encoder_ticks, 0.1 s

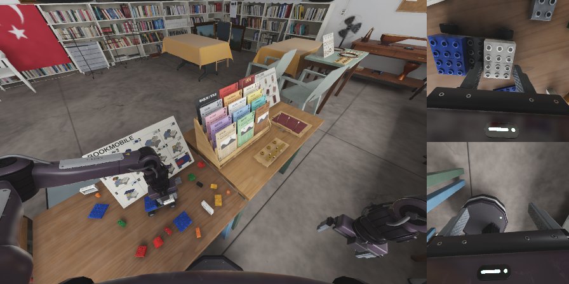R joints 64 109 -97 123 -59 -9 -39, 237 -451 104, -1 0 -100, -63 -77 0, 110. L joints 77 48 -106 104 -66 -15 -14, 410 211 51, 0 1 -100, 38 -92 -1, 56. Torso joints 764. Base. Head 0 46. Camera 135 -1 717, 70 0 -72, 0 -100 0
2778,3285,945,3450,1377,1941,1600,110,2919,2599,838,3227,1293,1879,1889,56,764,0,0,2048,2047,2568

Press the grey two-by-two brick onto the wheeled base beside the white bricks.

2777,3285,944,3449,1379,1941,1599,110,2953,2608,839,3250,1267,1899,1907,56,765,0,0,2048,2049,2570
